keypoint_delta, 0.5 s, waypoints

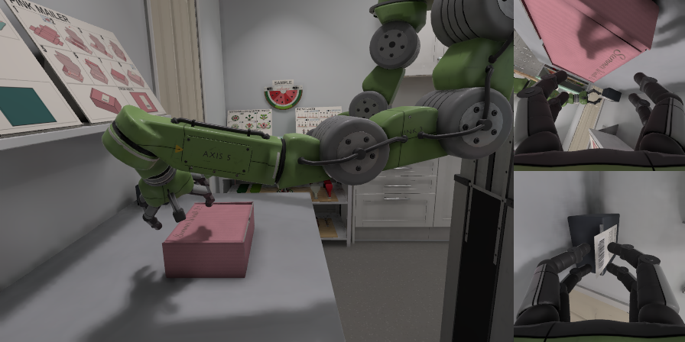R -297 273 1148, -91 42 4, -42 -91 2, 24, tips 18 -20 146, 18 20 147, -18 19 147, -18 -20 146. L -169 214 649, 1 66 75, -91 31 -26, 97, tips 19 58 147, 18 -55 147, -18 -58 147, -18 57 147. Base. Camera 1215, -1 22 98, 100 4 0

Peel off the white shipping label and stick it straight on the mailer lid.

R487506501494485501508514500t500508500i500491500m500490499r500509500 L518466524493541410457536495t500499500i500498500m500499500r500500500 B500500500
